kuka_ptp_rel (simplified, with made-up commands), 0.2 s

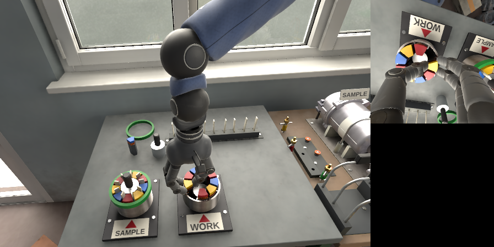R joints 88 28 -117 116 -63 -14 102, 595 -73 85, 1 3 -100, 30 95 4, 16, tips 0 -19 176, 15 20 178, -15 19 178. Torso joints 839. Base. Camera 281 110 593, 67 -39 -63, -53 -85 -4

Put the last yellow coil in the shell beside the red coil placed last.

PTP_REL {A1 0.11, A2 0.08, A3 0.04, A4 0.08, A5 -0.06, A6 0.09, A7 0.01}
GRIP(16.9)
SET_thumb({thumb_x 0.0, thumb_y -7.7, thumb_z 2.1})
SET_index({index_x 0.0, index_y 6.5, index_z 1.6})
SET_middle({middle_x 0.0, middle_y 7.0, middle_z 2.0})
